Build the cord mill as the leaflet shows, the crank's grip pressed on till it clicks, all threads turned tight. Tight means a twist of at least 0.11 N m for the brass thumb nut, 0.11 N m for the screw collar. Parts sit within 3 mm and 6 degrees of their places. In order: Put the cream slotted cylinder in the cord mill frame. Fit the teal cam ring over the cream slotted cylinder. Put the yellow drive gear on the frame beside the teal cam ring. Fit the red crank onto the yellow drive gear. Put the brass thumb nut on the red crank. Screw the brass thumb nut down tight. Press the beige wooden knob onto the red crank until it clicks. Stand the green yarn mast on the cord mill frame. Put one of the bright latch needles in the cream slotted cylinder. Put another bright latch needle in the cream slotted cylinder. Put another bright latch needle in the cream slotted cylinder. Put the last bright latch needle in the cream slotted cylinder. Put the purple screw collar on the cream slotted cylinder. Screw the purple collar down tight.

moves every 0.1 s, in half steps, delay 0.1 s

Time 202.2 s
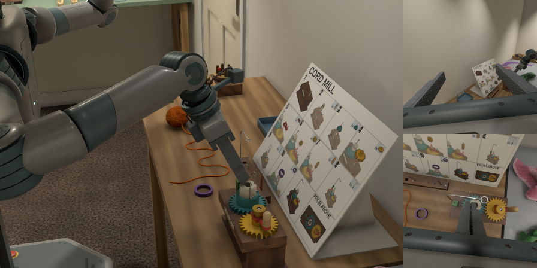C527 R517646482542590509521500402003e419603431 L466565647581507442443488419128e402622743

hold
R498498502500500500510
R498498502500500500507
hold
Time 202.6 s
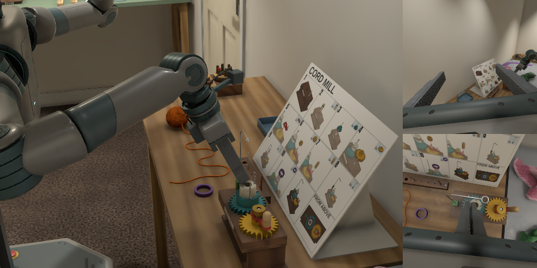C527 R517646482542590509521500402013e419603431 L466565647581507442443488419128e402622743

hold
R498494500
R494476499
R486460501
R452456505499500504500
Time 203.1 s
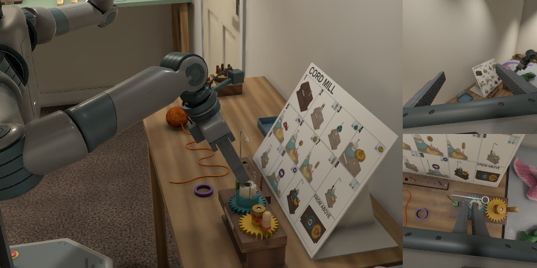C527 R517646482542590509521500402009e419603431 L466565647581507442443488419128e402622743

R420466517498500511500
R411492559494500523500e518482509
R428516605494500532500e568456536
R467534647492500534500
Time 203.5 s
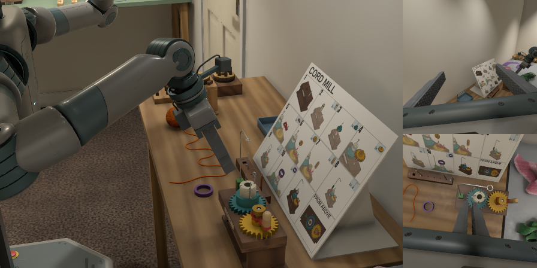C527 R508641485538592508521500402009e417603430 L466565647581507442443488419128e402622743

R501542667493502528500
R524544672496502521500
R538546672497502517500
R549544666498500513500e639464624
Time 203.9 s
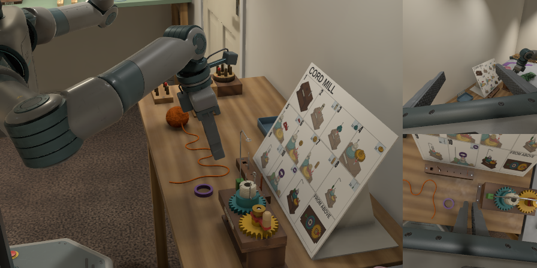C527 R506647509523597504521499402009e436594441 L466565647581507442443488419128e402622743

R562542655498500511500e630474630
R573542629500500508500e608486618
R577544595499500506500
R561546556
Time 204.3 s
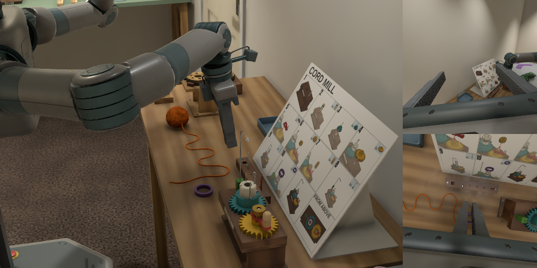C527 R515654534515599502520499402009e457589461 L466565647581507442443488419128e402622743

R537546526
R518532507
hold
hold
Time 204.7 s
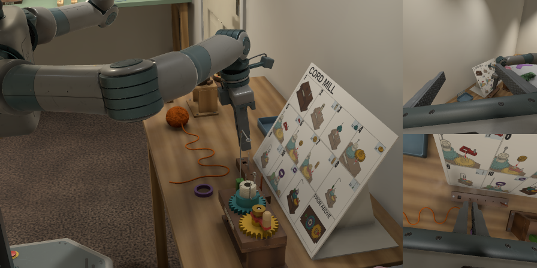C527 R523661541513599502520499402009e465591470 L466565647581507442443488419128e402622743

hold
R498500500
hold
hold
hold
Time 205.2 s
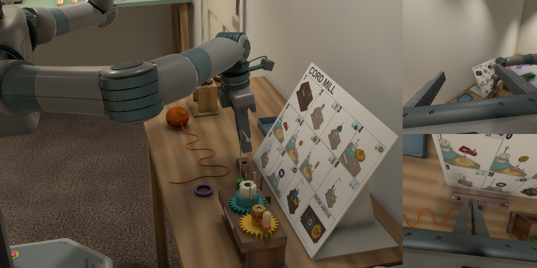C527 R523662541514599503520500402009e465591470 L466565647581507442443488419128e402622743

hold
hold
R500498498
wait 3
R498512498500502502505
R495524497
R495534497
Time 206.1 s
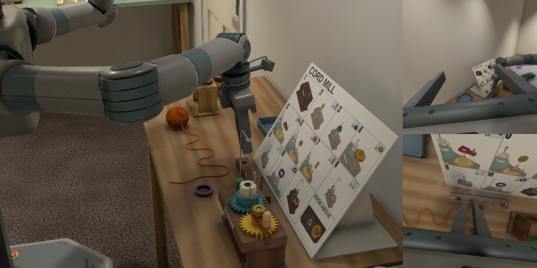C527 R523663541514599503520500402014e465592469 L466565647581507442443488419128e402622743

R498530498
R498520498
hold
R498502500502500500500
